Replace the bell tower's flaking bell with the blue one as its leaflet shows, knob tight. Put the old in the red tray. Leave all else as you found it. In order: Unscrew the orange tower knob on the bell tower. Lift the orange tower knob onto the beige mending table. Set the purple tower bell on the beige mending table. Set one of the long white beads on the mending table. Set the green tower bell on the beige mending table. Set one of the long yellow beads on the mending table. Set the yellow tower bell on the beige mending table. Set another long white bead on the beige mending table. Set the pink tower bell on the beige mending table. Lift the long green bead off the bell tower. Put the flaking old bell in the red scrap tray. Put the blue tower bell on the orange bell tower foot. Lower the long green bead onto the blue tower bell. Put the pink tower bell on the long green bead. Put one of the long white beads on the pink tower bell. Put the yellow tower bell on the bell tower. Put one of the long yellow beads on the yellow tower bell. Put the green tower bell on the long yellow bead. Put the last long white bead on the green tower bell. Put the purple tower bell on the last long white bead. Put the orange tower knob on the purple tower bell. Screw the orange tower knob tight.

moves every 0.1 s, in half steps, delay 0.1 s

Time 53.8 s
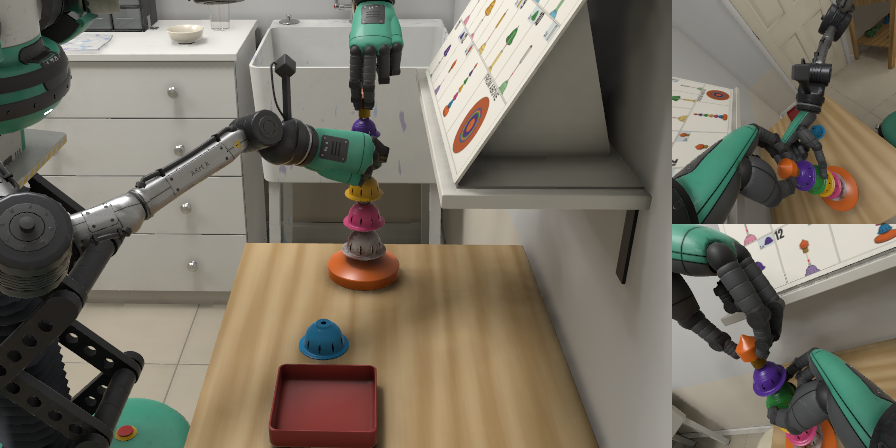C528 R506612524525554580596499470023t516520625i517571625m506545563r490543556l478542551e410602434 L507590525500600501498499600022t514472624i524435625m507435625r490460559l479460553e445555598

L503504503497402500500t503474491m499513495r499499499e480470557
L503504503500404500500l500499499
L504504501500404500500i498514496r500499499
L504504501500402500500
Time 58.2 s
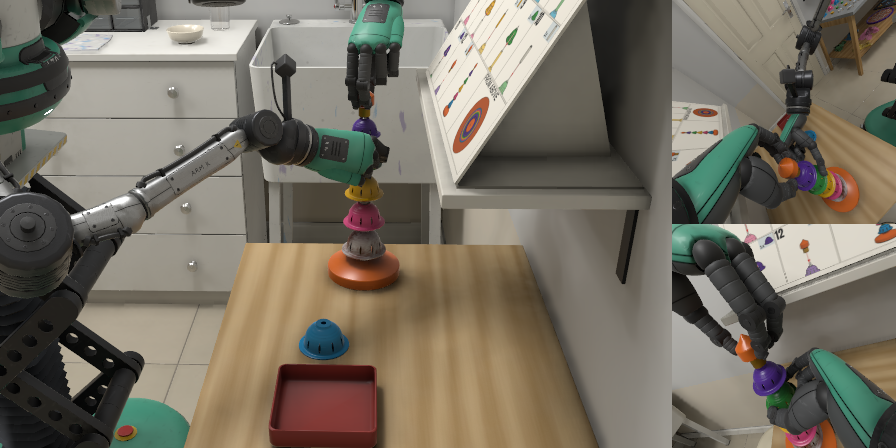C528 R506612524525554580595499470023t517520625i517571625m506545563r490543556l478542551e410602434 L507590525500600499533501595027t515475624i524433626m506433625r490460566l479461560e446554584

L500500503501514498500i500505499m500502499
Lt501487496i499511497m500506497r500500498l500499498
Lt501484495m500507496r500500497l501500497
L502500501500496500500t502482495i498510497m500509496l501500497
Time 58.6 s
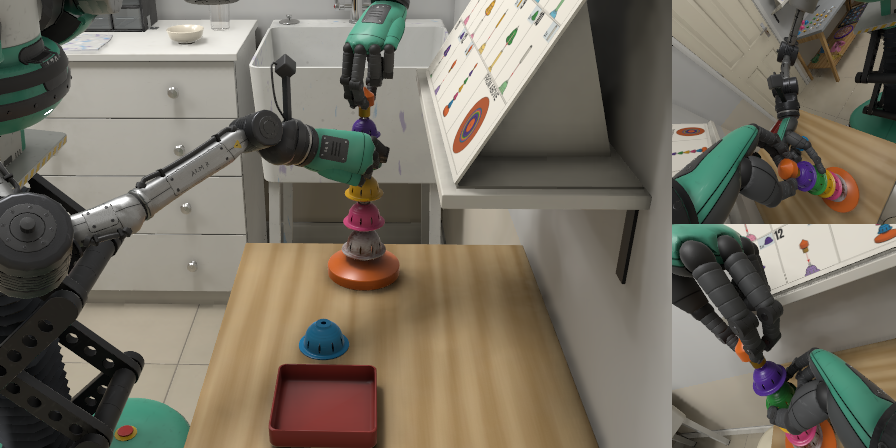C528 R506612524525554580596499470023t517520625i517571625m506545563r490543556l478542551e410602434 L507590525500600499546500589023t515473624i524435626m506435625r490460566l479461559e445551574

L502500501500480500500t502480494i498511497m500510496r500500497l501500497
L503502503500462500500t502482495i498510497m500509497r500500497e505514586
L503502503500454500500t503480494i498511497l500500498
L502502501500452500500t503478493i498513496m499511496r500500497l500500498
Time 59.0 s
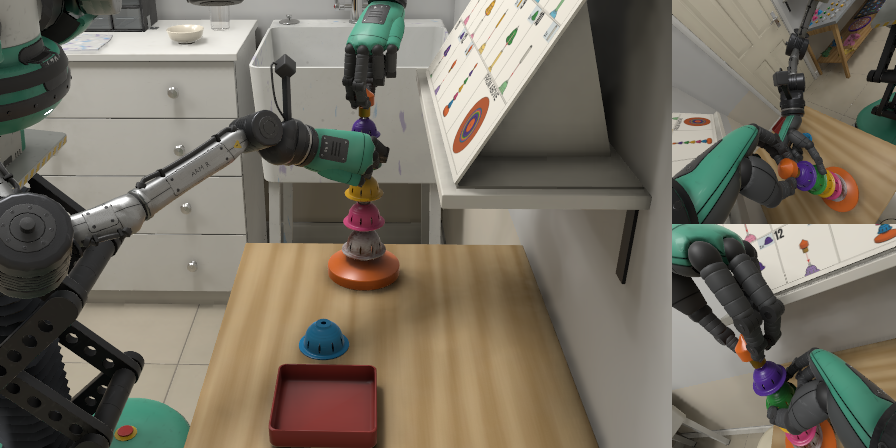C528 R506612524525554580596499470023t517520625i517571625m506545563r490543556l478542551e410602434 L507590525500600500533500594022t514472624i524435626m506435625r490460562l479461555e446553584

L502504501500444500500t504474490i498515495m499513494l500500498
L503504503500420500500r500499497l500499498
L503504503498402499500t504474491l500499498
L502504501498400499500m500512495e479476564
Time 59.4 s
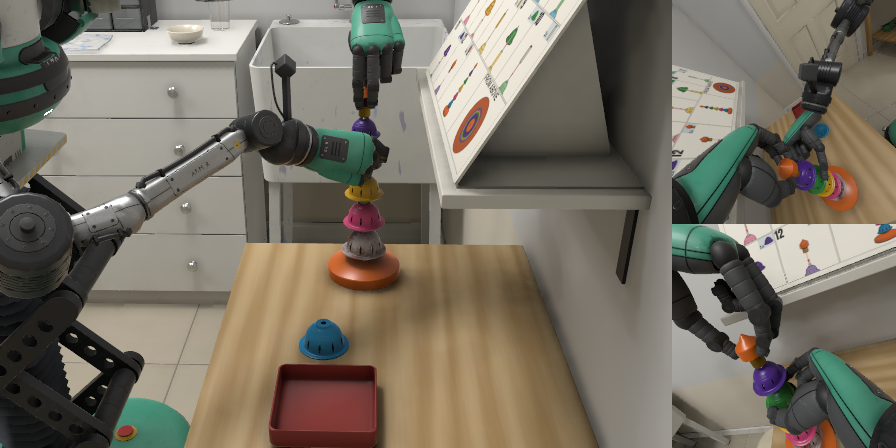C528 R506612524525554580596499470023t517520625i517571625m506545563r490543556l478542551e410602434 L507590525500600501487499599021t515472624i524436625m506436625r490460559l479460553e444555601

L502506501497402500500r499499499l500499499
L502506501498402499500
L502506501500404500500
L502506501500400500500r500499499l500499499
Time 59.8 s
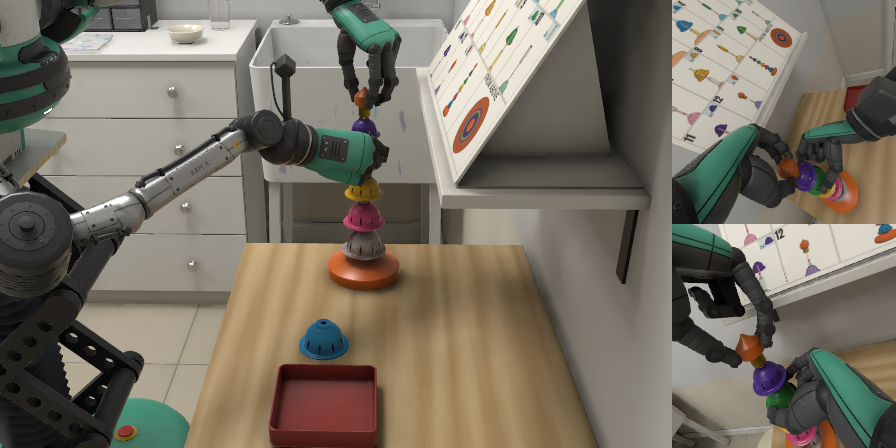C528 R506612524525554580596499470023t517520625i517571625m506545563r490543556l478542551e410602434 L507590525500600500424500564021t515472624i525436625m506436625r490459557l478459552e441549610

L502506501500394500500
L503506500500390500500
L503504500500388500500e518482407
L503504500503388500500
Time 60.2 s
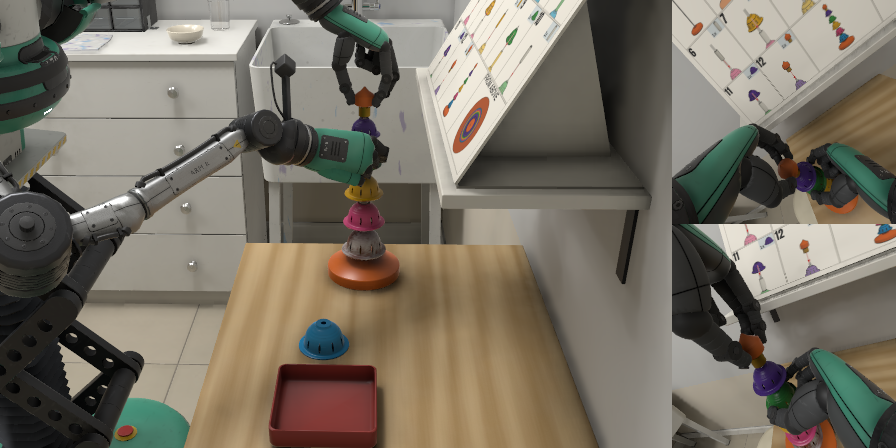C528 R506612524525554580596499470023t517520625i517571625m506545563r490543556l478542551e410602434 L507590525500600499400499492021t515472624i525436625m506436625r490458556l478458551e443544600

L503504500503388500500
L503504500502394501500
L503504500502402501500e489510385
L503504500503414500500t503481494i498510497m500508497r500499500
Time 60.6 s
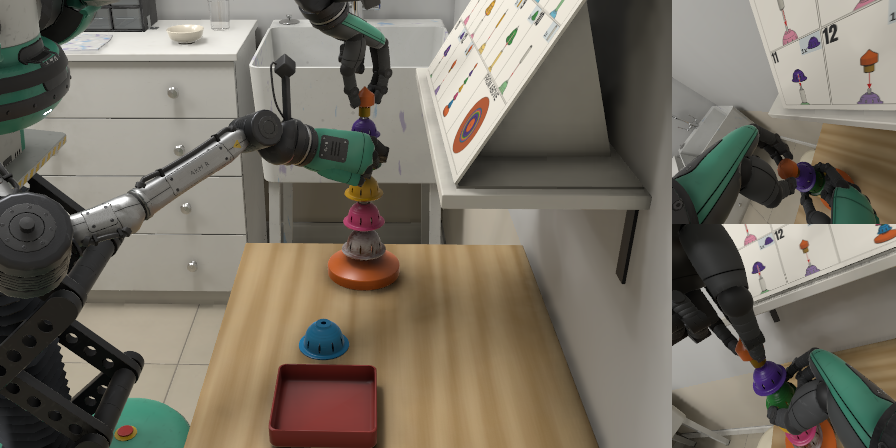C528 R506612524525554580596499470023t517520625i517571625m506545563r490543556l478542551e410602434 L507590525500600499438499422021t514472624i524436625m506436625r490458556l478458551e445544577

L501502498501442498500t501494499i499503499m500503499r500499500
L500502500500468500500t501501500i500499500m500499500r500501500
L502502501500486500500t501502500i500499500m500499500r500501500
Lt501502500i500498500m500498500
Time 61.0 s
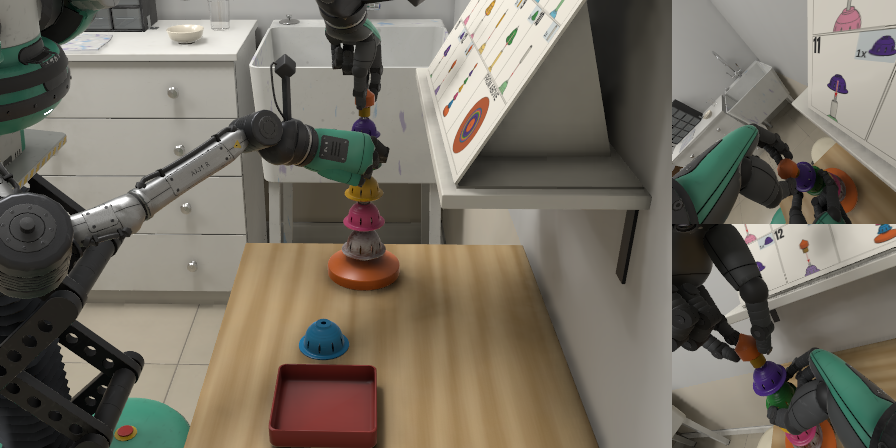C528 R506612524525554580596499470023t517520625i517571625m506545563r490543556l478542551e410602434 L507590525500600500479500402024t514473624i524435625m506435625r490457556l478458551e441546560

Lt501502500i500497500m500498500
Lt501505500i500493500m500494500r500500502l500501501
Lr500500504l500501503
L500500500t500502500i499496500r500501503l501502506
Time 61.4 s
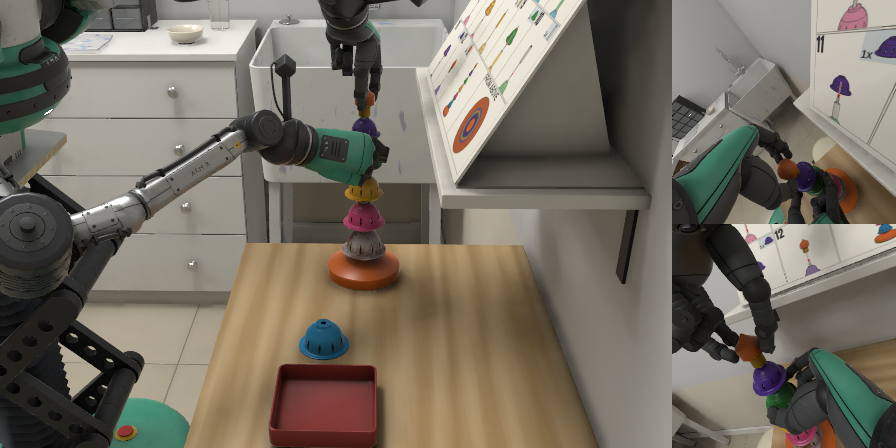C528 R506612524525554580596499470023t517520625i517571625m506545563r490543556l478542551e410602434 L507590525500600500481500402030t514477624i525431626m506432625r490458556l478458551e441546559

Lr500501506l500501504
hold
L503500500500506500500r500501504l500500502
L503500500500536500500r500500502
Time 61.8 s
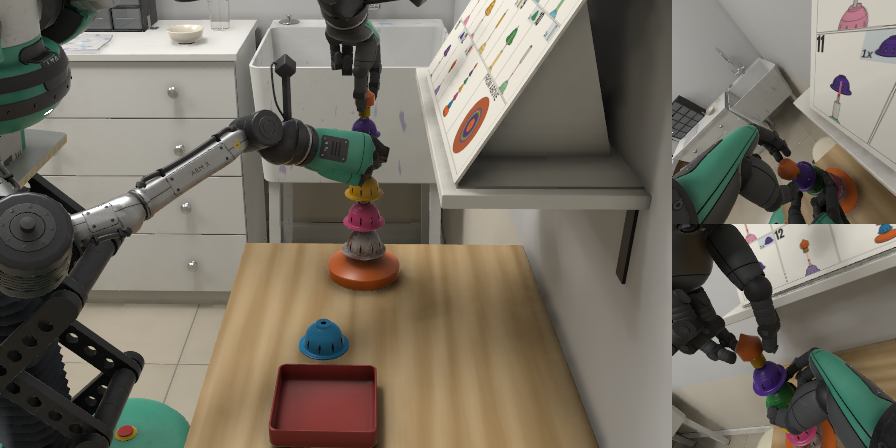C528 R506612524525554580596499470023t517520625i517571625m506545563r490543556l478542551e410602434 L507590525500600500481500402036t515479624i524427626m506428625r490459563l478460556e441546559

L502500501502566501500r500500502
L502498504502586501500l500500502e514480605
L502498504500598500500
L499502502499606502500l501500501e500490616
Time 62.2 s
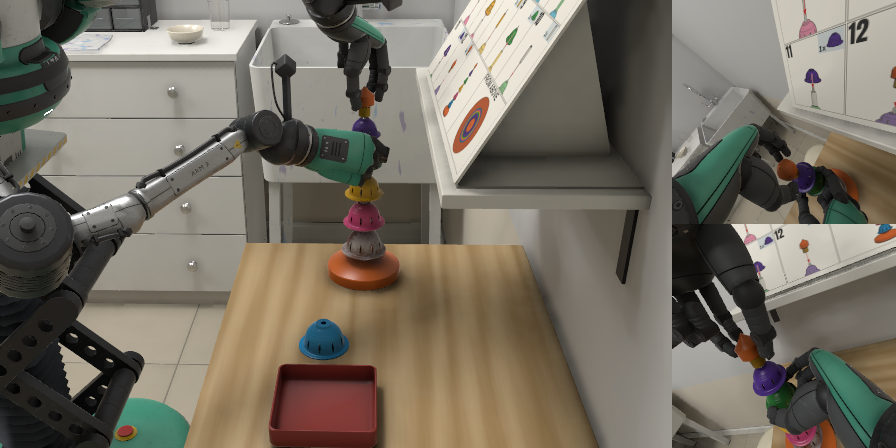C528 R506612524525554580596499470023t517520625i517571625m506545563r490543556l478542551e410602434 L507590525500600501441501419036t515479624i524427626m506428625r490460565l478460558e444543575

L500502500499610502500
L502500501500610500500l501501501e486504602
L502500501500610500500
L502500501499608502500
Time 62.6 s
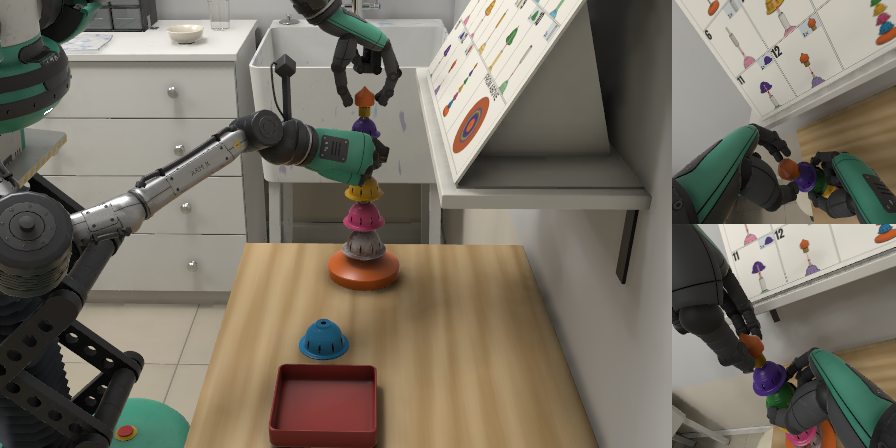C528 R506612524525554580596499470023t517520625i517571625m506545563r490543556l478542551e410602434 L507590525500600501401500488036t515479624i524427626m506428625r490460566l479460559e443543599

L503500500499604502500
L503500500499602502500
L503500500499598502500
L503500500499596502500e507530485
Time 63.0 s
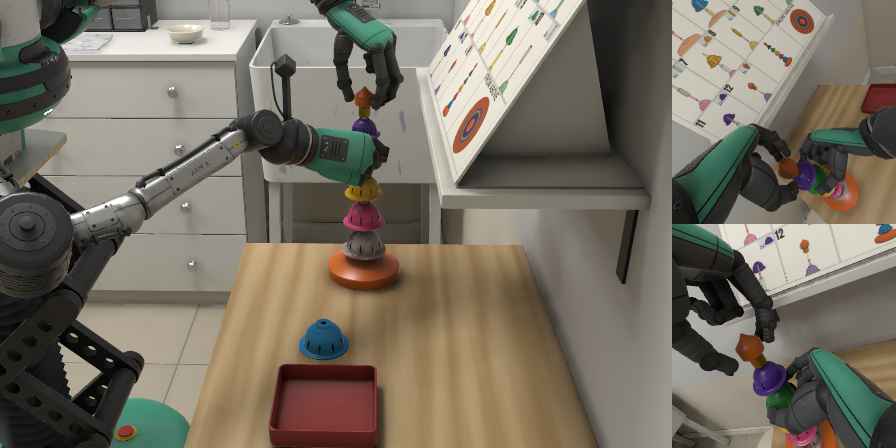C528 R506612524525554580596499470023t517520625i517571625m506545563r490543556l478542551e410602434 L507590525500600501422499563036t515479624i524427626m506428625r490460566l479461560e441549610

L503502500499600502500
L503502500499602502500t500499500i500502500m500501500
L501502498499594502500t500496500i500506500m500505500
L501500498500580500500
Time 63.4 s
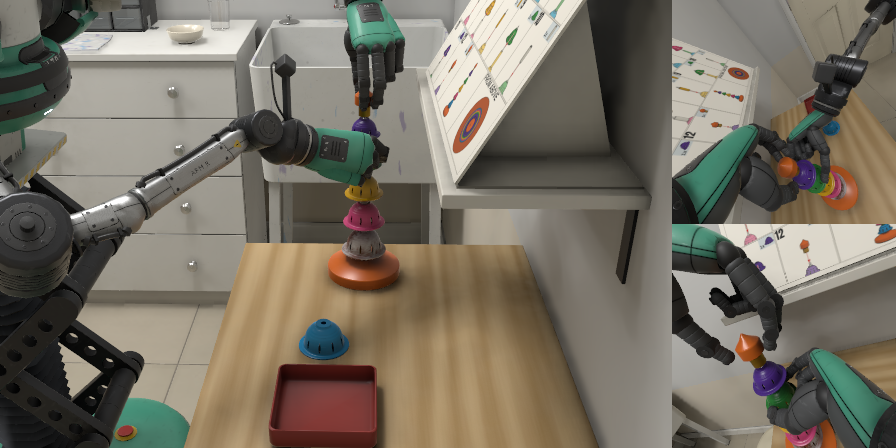C528 R506612524525554580595499470023t517520625i517571625m506545563r490543556l478542551e410602434 L507590526500600501485499599036t515479624i524428626m506428625r490460566l479461560e444555602

L503500500500572500500t500496500i500506500m500505500
L501500498500556500500t500497500i500501499m500505500
L498500499502538501500t500497500i500501499m501500500
L500500503503520500500t501500500i500502500m501500500
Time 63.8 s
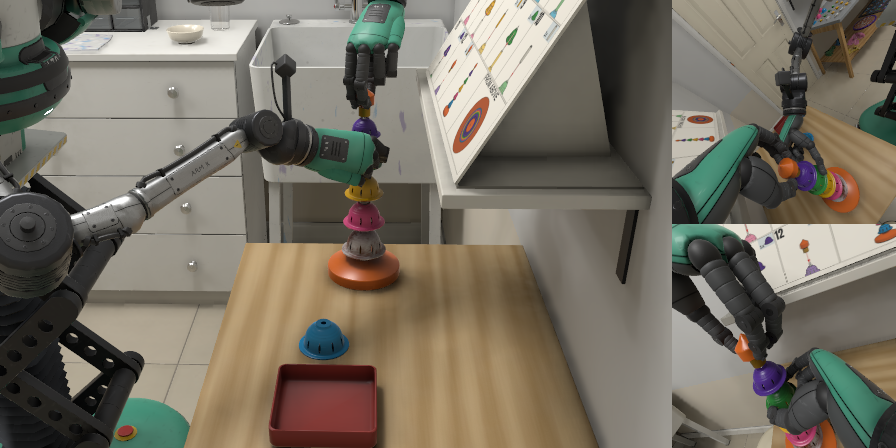C528 R506612524525554580596499470023t517520625i517571625m506545563r490543556l478542551e410602434 L507590525500600499538501592026t515474624i524433626m506434625r490460566l479461560e446553581

Lt501489498i499508499m500505498r500500499l500500498
Lt502481494i499512497m499510496r500500497l500500497
Li499510497l501500497
L503500500500486500500t502482495i499511497m500511497r500500497l501499497
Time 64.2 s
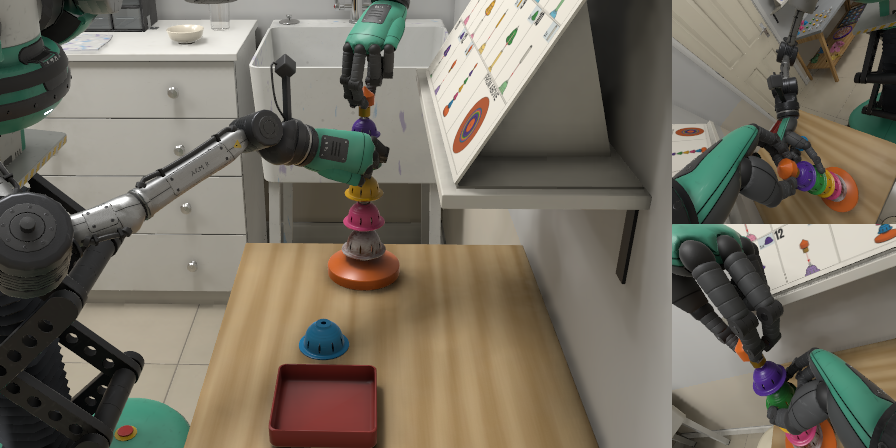C528 R506612524525554580596499470023t517520625i517571625m506545563r490543556l478542551e410602434 L507590525500600500546500589023t515472624i524435625m506434625r490460565l479461558e445551573

Rt497521495 L503502500500466500500i498511497m500510497r500500497e506518585
L502502501500456500500t501480494i498512497m500511497l500500498
L502504504500454500500t501476492i497513496m499512495r500500497l500500498
L503504503498446499500t502474490i498514495m499513494l500500498
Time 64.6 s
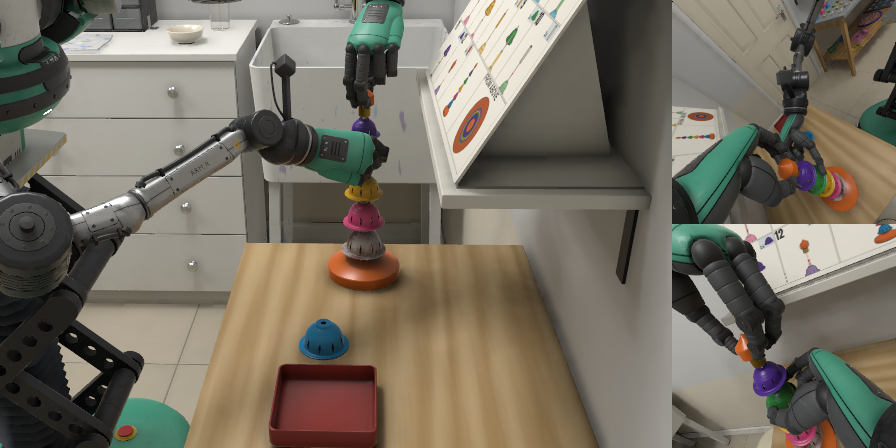C528 R506612524525554580596499470023t517520625i517571625m506545563r490543556l478542551e410602434 L507590525500600501528499596022t515472624i524436625m506435625r490460561l479460555e446553586

L503504503498424499500m499514494r500499497l500499498
L503506503497406500500l500499498e478492589
L503506503497400500500t503474491
L503506503499400502500r499499498l500499499
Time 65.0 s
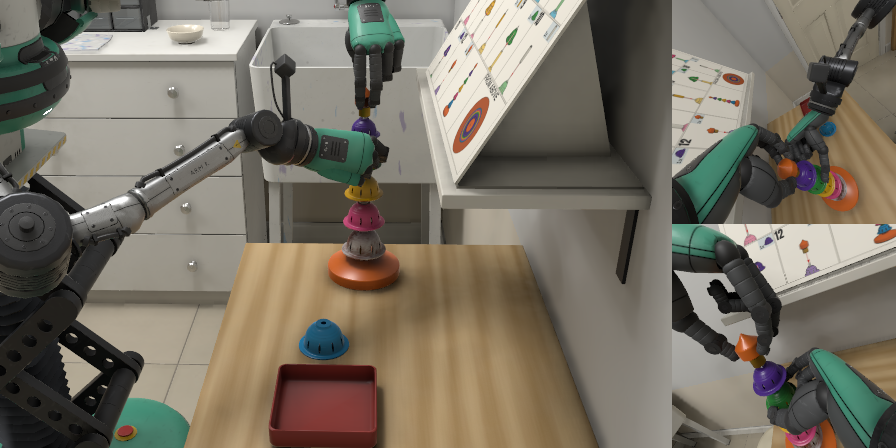C528 R506612524525554580596499470023t516520625i517571625m506545563r490543556l478542551e410602434 L507590525500600501474499597021t515472624i525436625m506435625r491459558l479460553e443554604

L503506503500400500500
L503506503498400499500
L503506503498398499500e504462477
L503506503500396500500r500498499l500500499
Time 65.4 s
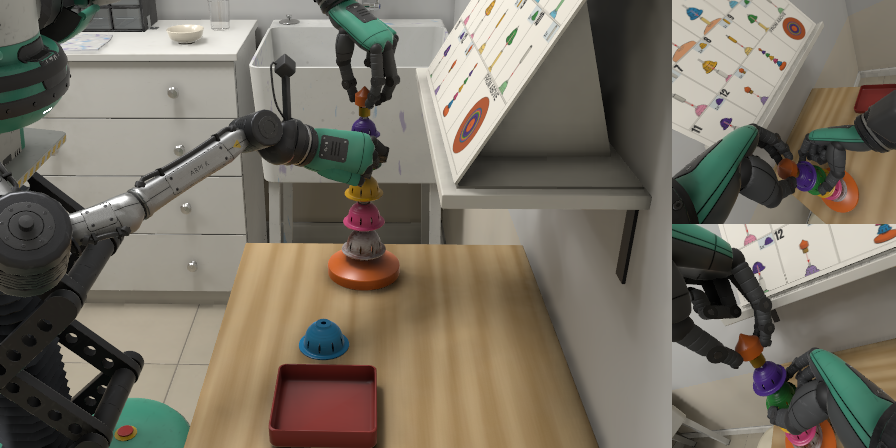C528 R506612524525554580596499470023t516520625i517571625m506545563r490543556l478542551e410602434 L507590525500600500416500554021t515472624i525436625m506435625r490458556l478459551e441547610

L503506503500396500500
L504506501500396500500e516480418
L503506503502394501500
L502506501502394501500
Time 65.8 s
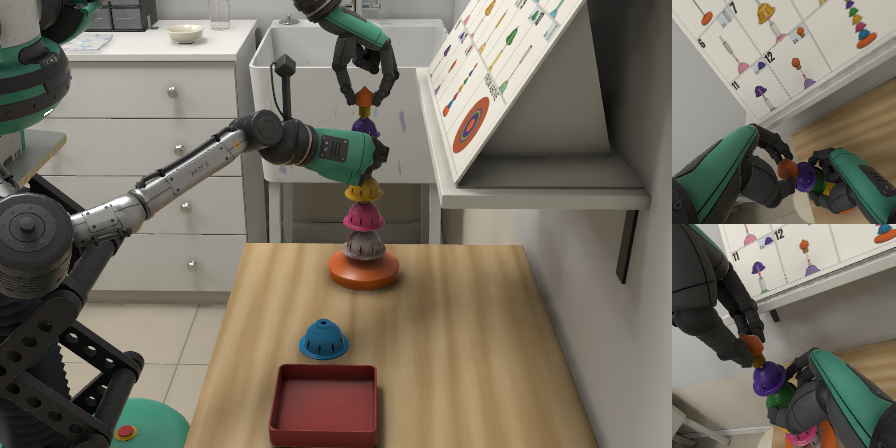C528 R506612524525554580596499470023t516520625i517571625m506545563r490543556l478542551e410602434 L507590525500600499402500480021t515472624i525437625m506435625r490457556l478459551e443541597

L502504501503396500500e502508394
L502504501503404500500
L500504500501440498500
L500504500500478500500
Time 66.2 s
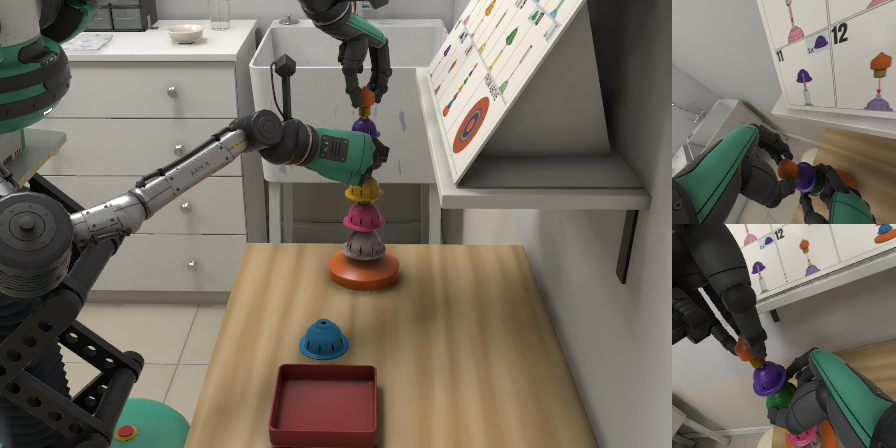C528 R506612524525554580596499470023t516520625i517571625m506545563r490543556l478542551e410602434 L507590525500600500443500418021t515472624i525437625m506436625r490457555l478459551e444542575

hold
hold
L502500501
L502496501
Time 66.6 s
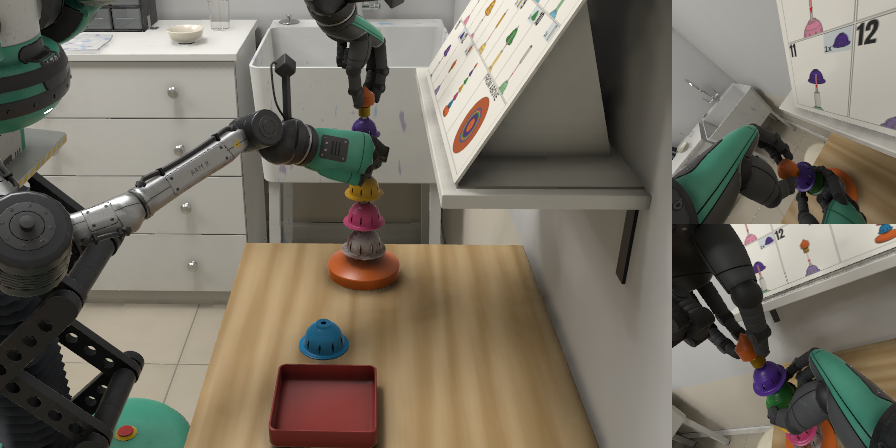C528 R506612524525554580596499470023t516520625i517571625m506545563r490543556l478542551e410602434 L507590525500600499451499413021t515472624i525437625m506436625r490457555l478459551e444543571

L502492501t503477492i497512496m500511496
L500490500t502482495i497510497m500509497
L500492500
hold
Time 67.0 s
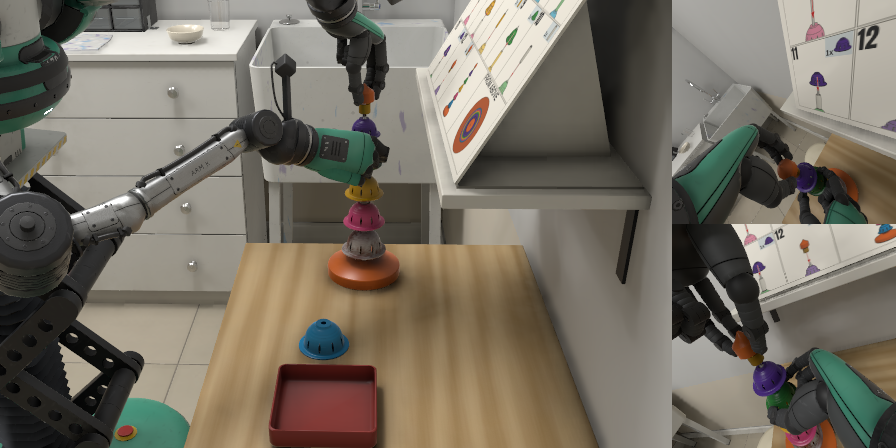C528 R506612524525554580596499470023t516520625i517571625m506545563r490543556l478542551e410602434 L507588525500600500451500413022t515472624i524436625m506435625r490457555l478459551e444543571

Lt502481494
hold
Rt499520495i501482495 L503500500500506500500t502483495i499509497m500508497
Rt499518496i501484496 L503500500500546500500t502486496i499508498m500506497e504486551
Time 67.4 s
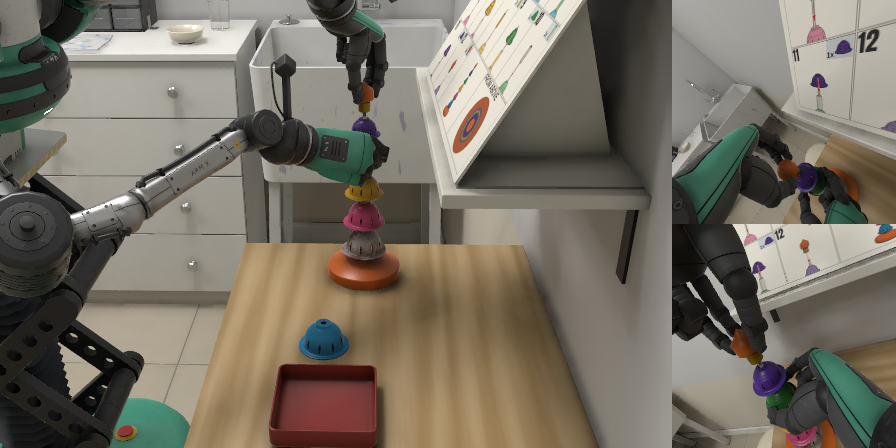C528 R506612524525554580596499470023t516520625i517571625m506545563r490543556l478542551e410602434 L507588525500600500451500413022t515473624i523436625m506436625r490457555l478459551e444542571

Rt498516496i500485496 L502498501500588500500t501488497i499507498m501505498
Rt498515497i501486497 L499498504502606501500
Rt498511498i501490498 L500498503500610500500e491494608
R500506500t500504500i501496500 L502498501500610500500
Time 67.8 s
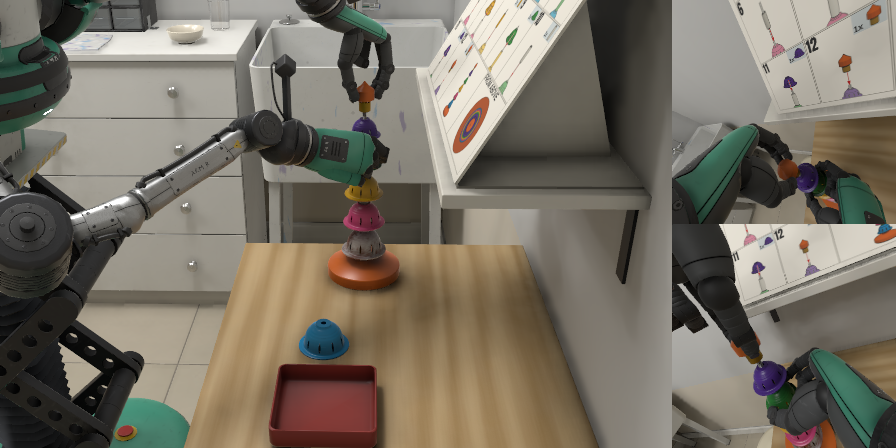C528 R506612524525554580596499470023t517519624i516571625m506545563r490543556l478542551e410602434 L507588525499600500413500450023t515473624i524436625m507435625r490457555l478459551e444540588

R500500500t500499500i500501500 L502494501500602500500
R500500500t500499500i500501500 L502482501498556499500
R500500500t500498500i500502500 L499468502498508499500t501488497
Rt500498500i500502500 L486462498499486502500t501490498i499505499m500504499
